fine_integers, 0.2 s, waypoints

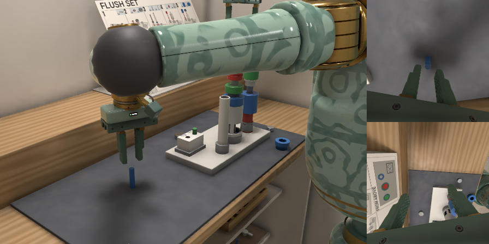R 560 -147 299, -1 0 -100, -88 -47 1, 68. L 388 392 89, 0 0 -100, 21 98 0, 25. Base. Camera -264 810 483, 70 -61 -38, -66 -75 1
55993,-14740,29869,26879,-16190,-63,6804,38798,39183,8911,-3309,-31237,-42,2540,0,0,0

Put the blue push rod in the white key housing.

56014,-14758,29853,26880,-16189,-68,6804,38853,39200,8554,-3300,-31239,-48,2539,13,1,-3
